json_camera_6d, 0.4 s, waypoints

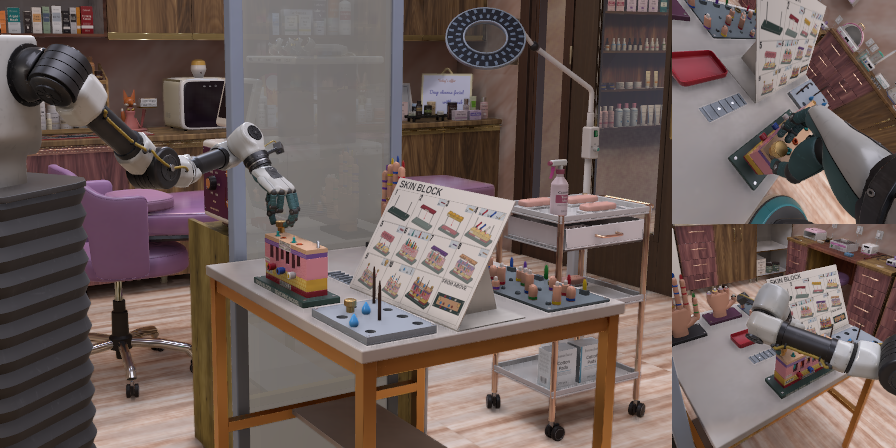R -136 -8 2294, -1 98 19, 78 13 -61, 35, tips 15 21 124, 24 71 125, 6 70 125, -10 41 59, -22 40 54. Base. Camera 588, 0 -98 -19
{"arm": {"position": [-0.136, -0.008, 2.294], "rotation": [0.627, -0.143, 0.766, 0.779, 0.127, -0.614], "gripper": 0.035, "thumb": [0.015, 0.021, 0.124], "index": [0.024, 0.071, 0.125], "middle": [0.006, 0.070, 0.125], "ring": [-0.010, 0.041, 0.059], "little": [-0.022, 0.040, 0.054]}, "base": [0.000, 0.000, 0.000]}

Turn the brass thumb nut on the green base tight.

{"arm": {"position": [-0.137, -0.008, 2.294], "rotation": [-0.174, -0.192, 0.966, 0.985, -0.024, 0.173], "gripper": 0.034, "thumb": [0.015, 0.022, 0.124], "index": [0.024, 0.071, 0.126], "middle": [0.007, 0.071, 0.125], "ring": [-0.010, 0.041, 0.065], "little": [-0.022, 0.039, 0.058]}, "base": [0.000, 0.000, 0.000]}
